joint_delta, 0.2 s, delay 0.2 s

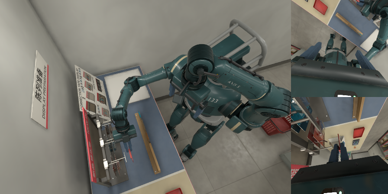R joints 74 27 -54 83 82 -83 159, 574 -62 288, 22 53 -82, -93 35 -3, 8. L joints 158 2 -119 54 158 -115 49, 351 29 623, 0 0 -100, 0 -100 0, 110. Torso joints 445. Base. Camera 639 166 1106, -34 -43 -84, -77 64 -1

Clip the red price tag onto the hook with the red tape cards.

R508490501476497502490498 B500500500
